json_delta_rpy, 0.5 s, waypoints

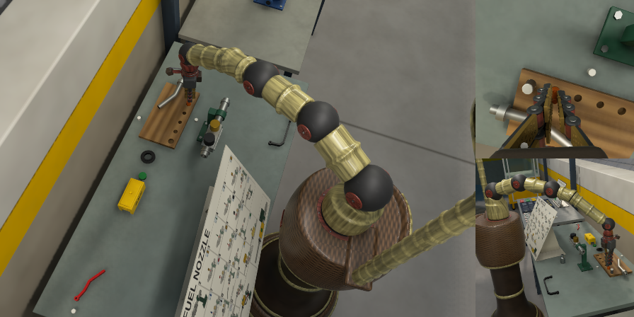R 677 -476 70, 1 0 -100, -26 97 0, 7. Base. Camera 374 526 1556, 2 -46 -89, -97 -23 9

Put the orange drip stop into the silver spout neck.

{"arm": {"position": {"x": -8.8, "y": 67.0, "z": 71.7}, "rotation": {"roll": 1.8, "pitch": 9.9, "yaw": 29.5}, "grip": 0.00}, "base": {"forward": 0.0, "left": 0.2, "turn_left": 0.0}}
